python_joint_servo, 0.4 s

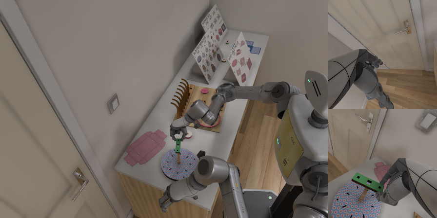R joints 36 46 -41 128 32 -89 72, 594 -170 218, -1 17 -98, 100 -6 -2, 10, tips 16 32 134, 17 68 135, 7 49 68, -11 46 60. L joints 70 72 -50 137 65 -100 92, 569 250 414, 0 0 -100, -96 -29 0, 104, tips 9 10 133, 25 -112 135, 6 -113 135, -11 -113 131. Torso joints 804. Base. Camera 531 625 1310, 11 -68 -73, -99 -8 -7
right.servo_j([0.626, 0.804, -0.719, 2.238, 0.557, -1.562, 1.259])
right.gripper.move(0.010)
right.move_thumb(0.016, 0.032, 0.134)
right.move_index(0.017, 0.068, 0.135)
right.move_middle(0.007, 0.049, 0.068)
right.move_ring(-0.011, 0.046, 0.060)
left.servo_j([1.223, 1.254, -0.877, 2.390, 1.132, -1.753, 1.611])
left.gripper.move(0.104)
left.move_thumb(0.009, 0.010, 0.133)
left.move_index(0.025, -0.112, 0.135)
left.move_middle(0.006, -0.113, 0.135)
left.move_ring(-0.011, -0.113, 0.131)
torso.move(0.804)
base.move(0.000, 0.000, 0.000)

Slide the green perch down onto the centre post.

right.servo_j([0.622, 0.806, -0.717, 2.238, 0.556, -1.558, 1.257])
right.gripper.move(0.000)
right.move_thumb(0.017, 0.039, 0.132)
right.move_index(0.018, 0.062, 0.133)
right.move_ring(-0.011, 0.046, 0.061)
